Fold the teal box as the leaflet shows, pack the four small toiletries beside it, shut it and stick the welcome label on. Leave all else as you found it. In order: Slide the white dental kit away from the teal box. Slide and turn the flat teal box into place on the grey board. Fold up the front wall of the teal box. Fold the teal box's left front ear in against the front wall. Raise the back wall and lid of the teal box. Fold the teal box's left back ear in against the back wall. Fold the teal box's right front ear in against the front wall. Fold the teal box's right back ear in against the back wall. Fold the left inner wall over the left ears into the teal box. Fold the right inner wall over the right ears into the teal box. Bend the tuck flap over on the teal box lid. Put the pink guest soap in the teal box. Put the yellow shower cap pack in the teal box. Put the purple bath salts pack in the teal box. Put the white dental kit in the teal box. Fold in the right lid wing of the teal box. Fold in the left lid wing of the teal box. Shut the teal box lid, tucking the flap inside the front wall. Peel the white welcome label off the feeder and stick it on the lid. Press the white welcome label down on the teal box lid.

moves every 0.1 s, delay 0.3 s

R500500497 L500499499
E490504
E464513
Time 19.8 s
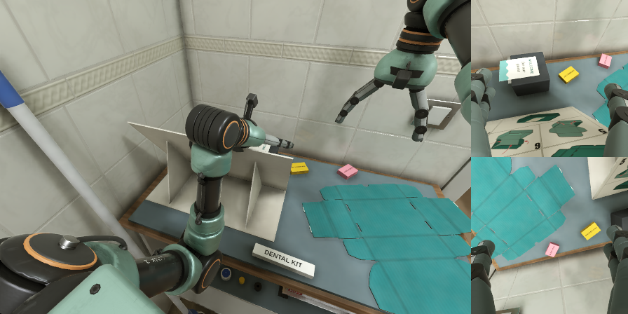C541 R579560346500600500416500554126t500425646i512574647m488574647e566525270 L520580363545554571584500446126t500575645i512426647m488426647e480623300 E533540

E432525
E405535
E395539
R500499497 E406535
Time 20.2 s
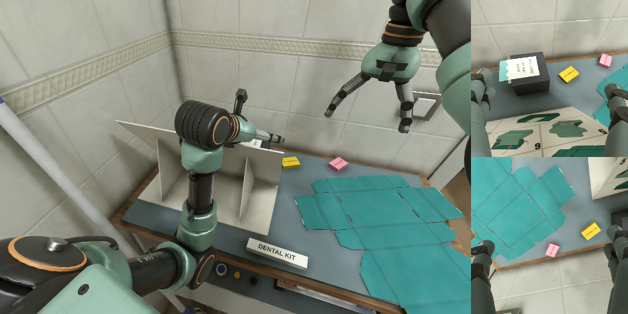C542 R574560349500600500414500550126t500425646i512574647m488574647e564525273 L514579364542554573586500450126t500575645i512426647m488426647e476622299 E530541

E436524
hold
hold
hold
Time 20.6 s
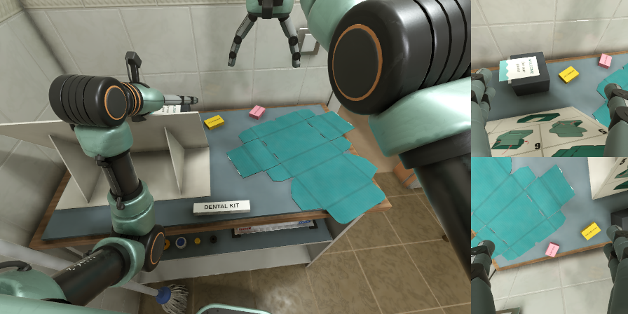C550 R519556369500600500401500512126t500425646i512574647m488574647e540522296 L458576359510554583599500488126t500575645i512426647m488426647e449619284 E507549

hold
hold
hold
hold
R502497497e501495499 L501496499
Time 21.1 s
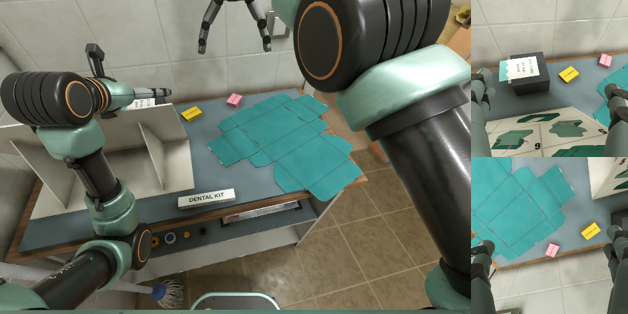C553 R502555370500600500400500500126t500425646i512574647m488574647e532521300 L443575353500554584600500500126t500575645i512426647m488426647e443618278 E500552

R502490497e501489499 L501490499e501491500
R502482497e501483500 L501482498e500483500
R501476497e500486503 L501476498e500478502
R501472497e500489505 L501471498e500474505
R501474498e500486504 L501473499e500475504
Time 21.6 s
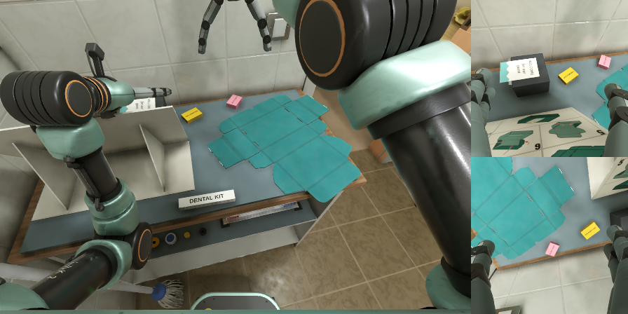C553 R502555370500600500400500500126t500425646i512574647m488574647e532520300 L443575353500554584600500500126t500575645i512426647m488426647e443618278 E500552

R502477498e501480501 L500476499e500477501
R501477498e501478500 L500477499e500478500
R501477497e500478500 L501477499e500478500
R501477497e500478500 L501476499e500477500
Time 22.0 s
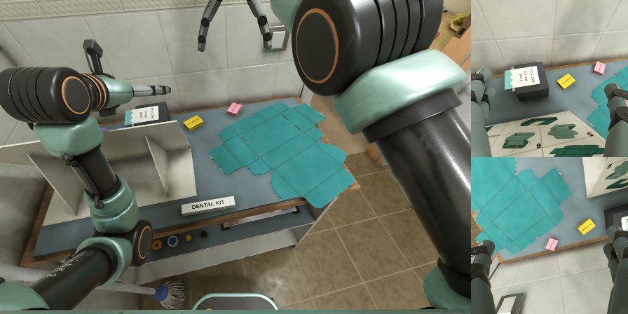C553 R502554370500600500400500500126t500425646i512574647m488574647e532524301 L443573353500554584600500500126t500575645i512426647m488426647e443618279 E500552

R501478498e501479500 L501477498e500478500
R501478498e501478500 L501477499e500478499
R502482498e500471497 L501482499e500481495
R502490497e500478497 L501490499e500489495
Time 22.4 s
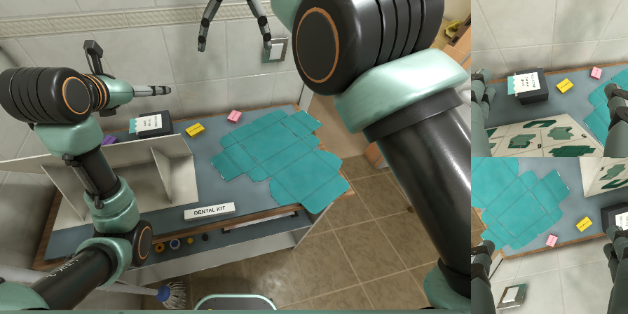C553 R502554370500600500400500500126t500425646i512574647m488574647e532522301 L443573353500554584600500500126t500575645i512426647m488426647e443617279 E500552

L500495498
hold
R501499498
hold
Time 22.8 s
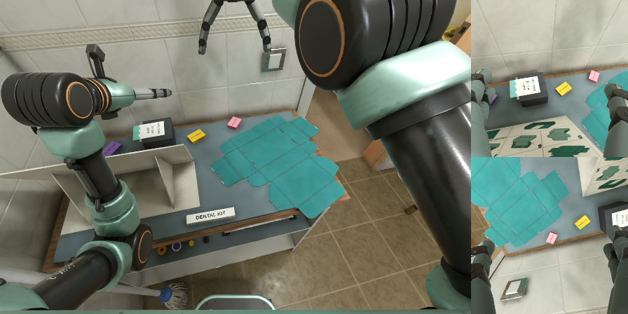C553 R502556370500600500400500500126t500425646i512574647m488574647e532520300 L443575353500554584600500500126t500575645i512426647m488426647e443618278 E500552

hold
B500498501
B500493505
B499485511
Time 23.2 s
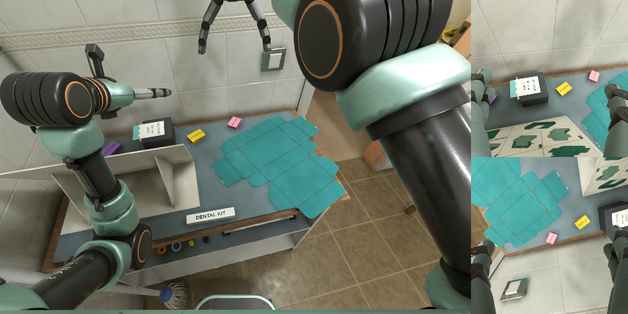C553 R502556370500600500400500500126t500425646i512574647m488574647e532521300 L443575353500554584600500500126t500575645i512426647m488426647e443618277 E500552

B498476517
B498468522
B498460527
B498453532
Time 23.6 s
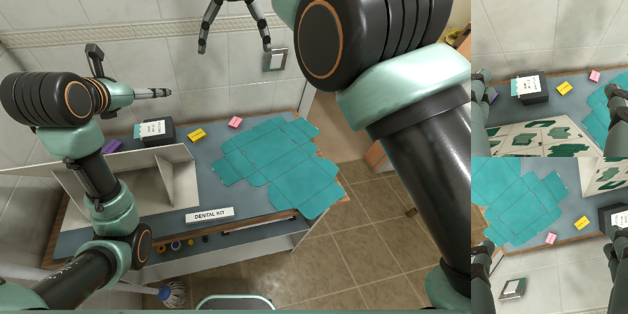C553 R502556370501600500400501500126t500425646i512574647m488574647e533520300 L443575353500554584600500500126t500575645i512426647m488426647e444618278 E500552

B498448536
B499442540
B499438543
B499434546
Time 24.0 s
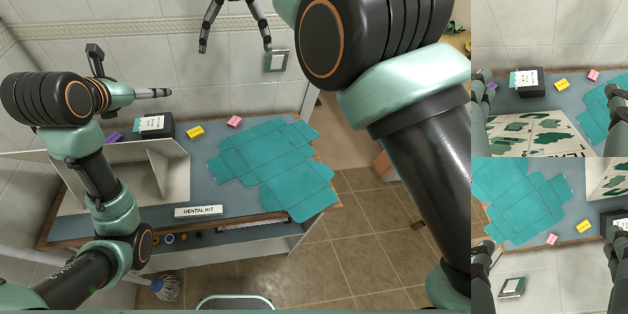C553 R503555370500600500400500500126t500425646i512574647m488574647e531520300 L443575353500554584600500500126t500575645i512426647m488426647e442618279 E500552

B498432548
B498430549
B498429549
B499430548
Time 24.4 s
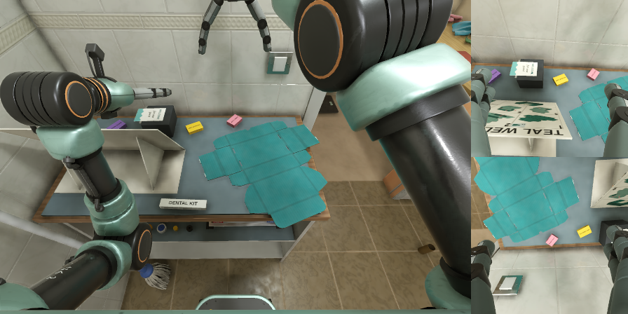C553 R502555370500600500400500500126t500425646i512574647m488574647e530521300 L443575353500554584600500500126t500575645i512426647m488426647e441618279 E500552

B499431548
B498436546
B498438544
B498441541
